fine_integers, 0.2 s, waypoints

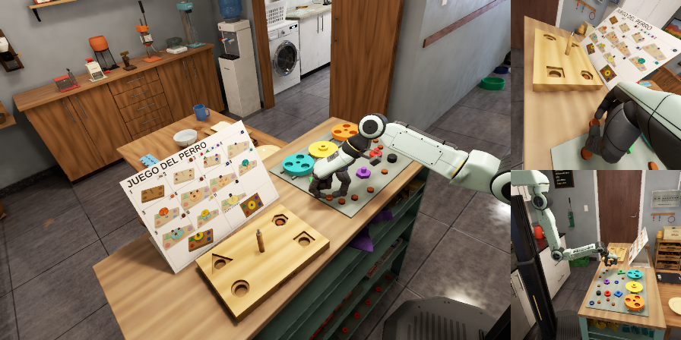R 545 -12 943, -4 11 -99, 94 33 0, 6, tips 23 37 129, 24 72 131, 8 52 82, -13 49 73. Base. Camera 388 665 1590, 42 -69 -59, -89 -43 -13
54487,-1242,94333,-17556,-24860,-982,609,2261,3676,12865,2393,7157,13115,797,5232,8233,-1337,4933,7316,0,0,0

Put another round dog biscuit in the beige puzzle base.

55908,8661,95345,-17539,-24812,-986,229,2203,3954,12794,2387,6936,13023,792,5233,8223,-1337,4949,7392,-24,0,0
